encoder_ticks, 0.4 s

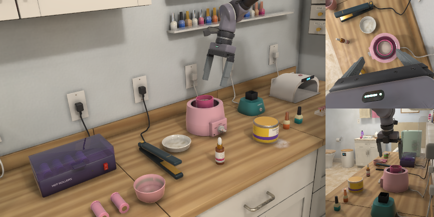R joints 77 63 60 5 63 -100, 251 -602 214, 32 -3 -95, -12 -99 0, 110. Torso joints 272. Camera 1016 261 553, -48 -80 -36, -84 54 -8
2923,2761,2725,2104,2764,914,110,272

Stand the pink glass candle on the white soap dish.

2923,2855,2603,2166,2775,899,110,272
